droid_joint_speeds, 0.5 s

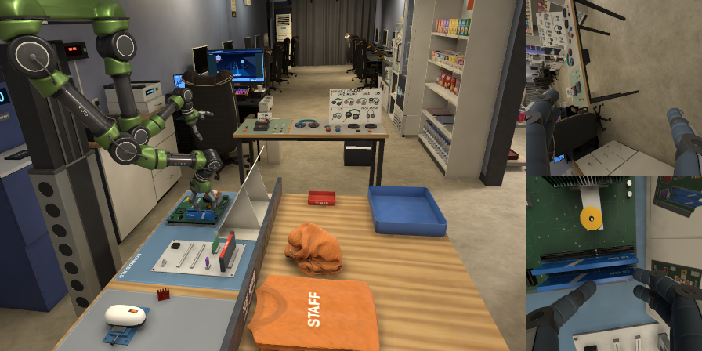R joints -41 25 51 23 -102 40, 415 119 893, 9 0 -100, 100 0 9, 44, tips 0 -31 145, 12 31 147, -12 31 147. L joints 66 -6 123 0 -106 -1, 264 636 1123, 33 71 -62, -25 -57 -78, 126, tips 0 75 145, 12 -74 147, -12 -74 147. Torso joints 829. Base. Camera 939 -1167 1624, -18 90 -39, 98 18 -5

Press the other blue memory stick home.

[0.00, 0.06, -0.15, -0.01, 0.08, -0.04, 0.63, 0.000, -0.003, 0.000, 0.000, 0.000, 0.000, 0.000, 0.000, 0.000, -0.01, 0.01, -0.01, 0.00, 0.00, 0.01, 0.00, 0.000, 0.000, 0.000, 0.000, 0.000, 0.000, 0.000, 0.000, 0.000, -0.002, 0.000, 0.000, 0.000]
